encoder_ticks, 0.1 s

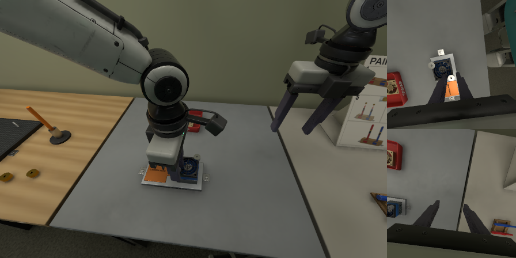R joints 107 61 -88 110 104 -103 61, 409 -292 148, 0 0 -100, -18 -98 0, 74. L joints 140 4 -130 113 137 -50 149, 344 22 76, 0 0 -100, -97 24 0, 29. Torso joints 259. Base. Head -4 46. Camera 150 -6 429, 69 -5 -72, -7 -100 0
3266,2746,1050,3298,3230,874,2739,74,3644,2095,574,3336,3603,1475,3740,29,259,0,0,2048,1999,2570

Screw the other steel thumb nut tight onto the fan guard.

3266,2746,1050,3298,3231,874,2739,74,3698,2049,525,3334,3700,1517,3957,29,258,0,0,2048,2000,2570
